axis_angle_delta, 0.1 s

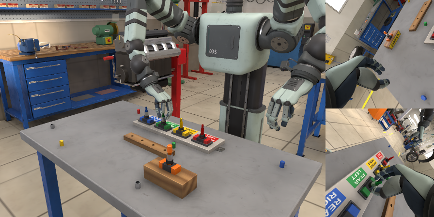R 408 -62 62, 0 0 -100, -2 100 0, 19, tips 13 24 105, 20 55 105, 5 55 105, -8 34 56. L 433 348 153, -1 0 -100, -97 26 1, 22, tips 12 -22 105, 20 -56 105, 5 -56 105, -9 -34 55. Base. Camera 1074 538 411, -70 -63 -34, -67 74 0

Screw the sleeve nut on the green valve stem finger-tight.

right position: 0.1 0.0 0.0; rotation: 0.00 0.01 1.00 26.6; gripper: 1.9; thumb: 0.0 0.0 0.0; index: 0.0 -0.1 0.0; middle: 0.0 -0.1 0.0; ring: 0.0 0.0 0.0
left position: 0.0 0.1 -0.1; gripper: 2.1; thumb: 0.0 0.0 0.0; index: 0.0 0.0 0.0; middle: 0.0 0.1 0.0; ring: 0.0 0.0 0.0
base: 0.0 0.0 0.0
